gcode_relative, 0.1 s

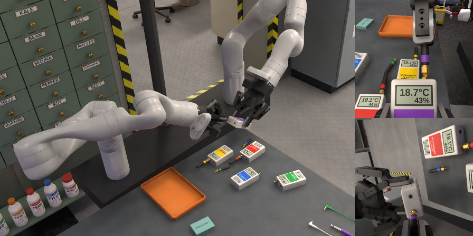R 395 -94 144, 0 82 -57, -21 -56 -80, 8. L 407 1 98, 0 -81 -59, -100 0 0, 44. Camera 1182 -837 971, -65 47 -60, 65 76 -10

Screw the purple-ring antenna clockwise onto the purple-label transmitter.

T1 G91 G1 X0.0 Y0.0 Z0.0 A-0.3 B6.8 C-4.6 S0.0
T2 G91 G1 X0.0 Y0.0 Z0.0 A0.0 B0.0 C0.0 S33.9
